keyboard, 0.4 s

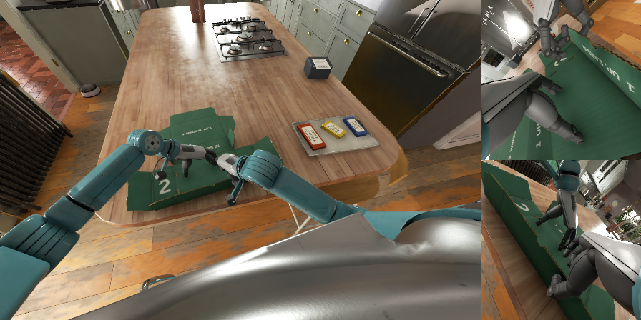R -39 502 285, -5 100 8, -61 -9 78, 28, tips 15 18 106, 16 77 107, 6 44 75. L -148 540 343, 2 100 2, -88 2 -47, 96, tips 16 10 124, 21 -103 125, 4 -105 125. Base. Head -18 55. Camera 1475, 0 82 58, 100 0 0

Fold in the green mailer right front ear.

R> d46 f10 s10 q14 thumb 0 -1 0
